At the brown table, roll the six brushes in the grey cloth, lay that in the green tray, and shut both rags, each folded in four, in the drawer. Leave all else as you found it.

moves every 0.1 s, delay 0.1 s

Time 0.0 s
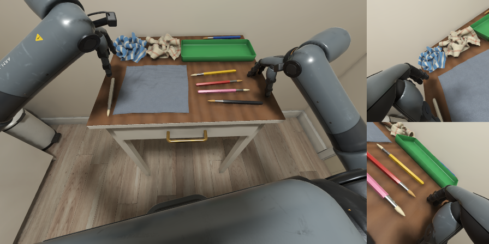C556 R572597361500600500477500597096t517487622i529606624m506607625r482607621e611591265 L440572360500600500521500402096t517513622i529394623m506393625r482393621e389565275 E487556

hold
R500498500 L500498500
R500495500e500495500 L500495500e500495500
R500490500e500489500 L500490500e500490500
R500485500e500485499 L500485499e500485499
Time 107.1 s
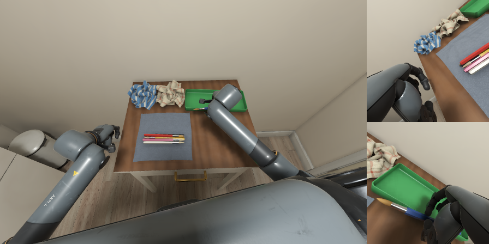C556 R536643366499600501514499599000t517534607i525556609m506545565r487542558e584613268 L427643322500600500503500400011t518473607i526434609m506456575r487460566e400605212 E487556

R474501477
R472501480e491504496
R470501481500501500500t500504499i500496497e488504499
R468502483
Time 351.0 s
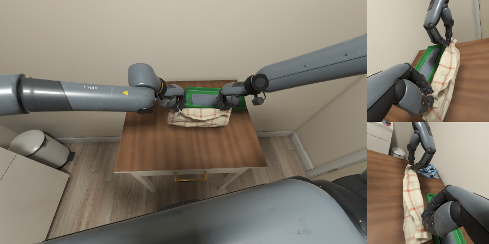C556 R542620347497600492421503562000t517545621i524554623m506556624r487551621e600508287 L494620346504600492430497429000t518457621i524443624m506443623r487447621e400542289 E487556

R500517481497500499500 L500518481498500501500e498508499
R500517481497500499500 L501517481498500501500
R501518480498500498500 L501517481497500501500
R500517480498500498500 L501517481497500501500
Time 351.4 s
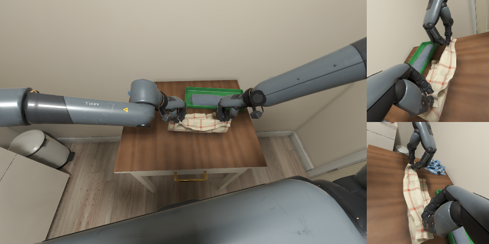C556 R543628338499599488421506561000t517545621i524554623m506556624r487551621e595506290 L494628337502599489430494429000t518457621i524443624m506443623r487447621e398547288 E487556

R500516481498500499500 L501517481497500501500
R500517481497500499500e492504509 L501517481
R501517481497499499500e497508508 L501517481498500501500
R501517481498499499500e499509508 L501517480497500501500
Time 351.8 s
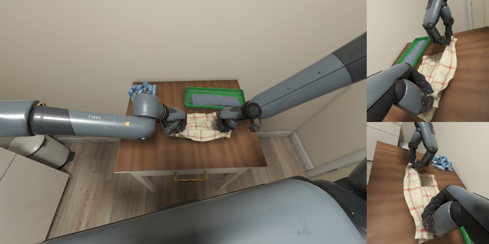C556 R543635330501599485422510561000t517545621i524554623m506556624r487551621e588505295 L494635329501599486430490429000t518457621i524443624m506443623r487447621e398552287 E487556

R500516480498500499500e500510508 L501517480497501501500
R499516480498500499500e501511508 L501517481497501501500
R500516481498500499500e501511507 L501516481498500501500
R501516480 L500516479
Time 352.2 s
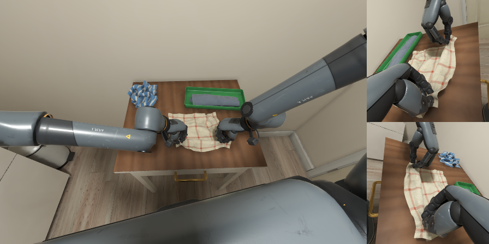C556 R543641322503598482421513561000t517545621i524554623m506556624r487551621e588509298 L494642321499598482430486430000t518457621i524443624m506443623r487447621e397557286 E487556

R501515478 L500515478
R500512479501500500500 L500513480501500500500
R500511481502500500500 L500512481502500500500
R500509485 L500510484
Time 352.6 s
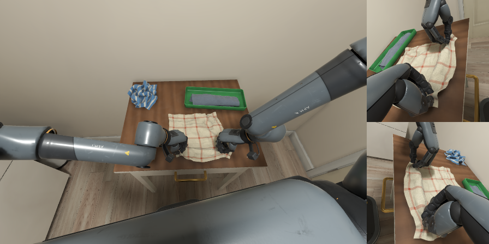C556 R543648312503598482422514561000t517545621i524554623m506556624r487551621e588513301 L495648311499598482430486430000t518457621i524443624m506443623r487447621e396564283 E487556

R500507488501500500500 L501508488501500500500e499507496
R501505491 L501505492
R501504494 L500503495
L500502497
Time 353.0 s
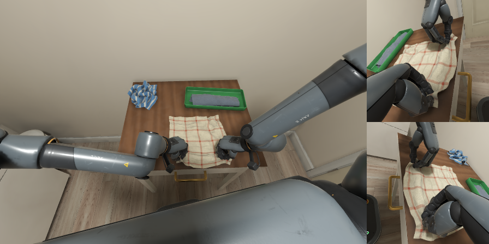C556 R544651307503599483422513561000t517545621i524554623m506556624r487551621e589517302 L495652306499599484430487430000t518457621i524443624m506443623r487447621e395569280 E487556

hold
hold
hold
R500501500502499501500t503517493i499489496m500494497 L499500500503500500500t502483493i499512496m500505498
R501502499505499502500t504527485i499482492m500490495 L499501499505501499500t504472485i498519492m500508496
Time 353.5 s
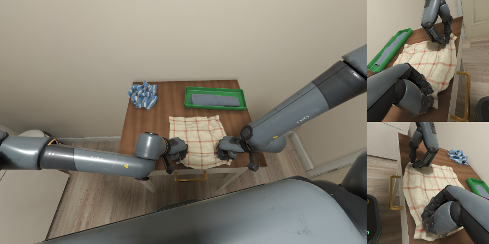C556 R544652307503599483422513561000t517545621i524554623m506556624r487551621e589517303 L495652306499599484430487430000t518457621i524443624m506443623r487447621e395569280 E487556

R501501498507499503500t505528484e502504501 L499503498508501498500
R501500499506499502500i498481491m500489494r500499500 L499504498510501497500t504472484i498520491m500509496
L499503499r500501500
L499502500502500499500
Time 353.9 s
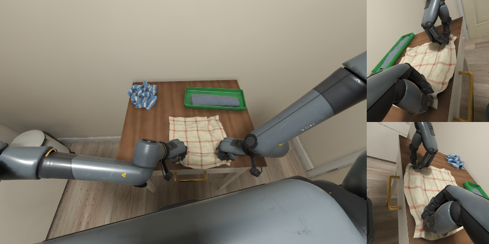C556 R544652307500600492420505560000t517548620i524554624m506556625r487551621e590519303 L495653306501600495429497430000t517455621i524442624m506444623r487447621e392574275 E487556

Rm500488494 Lt505472484i498521490
Lm500509496
hold
Rt505526485
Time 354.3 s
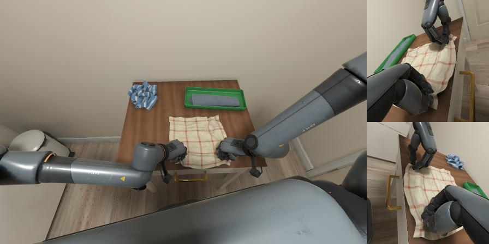C556 R544652307500600492420505560000t517548620i524554624m506556625r487550621e590519302 L495654306502600497429499430000t517455621i524442624m506444623r487448621e392575273 E487556

L500500500502501500500
L500501499505501499500
Ri498480490 L500502499506501498500
L500502498505501498500
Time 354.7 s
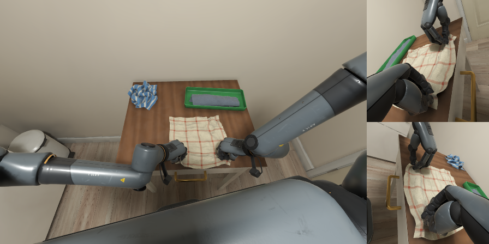C556 R544652307500600492420505560000t517549620i524555624m506556625r487550621e591519302 L495654306503600500428502431000t517455621i524442624m506444624r487448621e392577272 E487556

Rt505523487i499482491m500489494 L500501498503500499500t504475486i498519491m500508496
Rt503510496i499490496m500494497r500503500 L499501499t502488495i499511496m500503499r500497500
Rt501491502i500502500m500501499r499508500 L498501498t500507501i500499499m500496500r499492500
Rt500486503i500505501m500504500 L498500498t499513503i500495500m500493501r499492499
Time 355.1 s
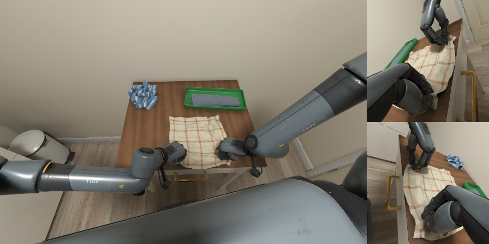C556 R544652307500600492420505560000t516548620i524555624m506556625r487551621e591519303 L495654305505600505428507431000t517456621i524442624m506444624r487447621e391579269 E487556

Rt500486503i500505501m500506501r499507500 L498500498t499515503r499493500
Rt500489502i501506501m500506501r499506500 L497500498t500512502i501493501m500494501r499493500
Ri500504500m500504500r500505500 L497500497m500496500
Rt500495500i500505500m500505500r500505500 L498500498t500505500i500495500m500495500r500495500
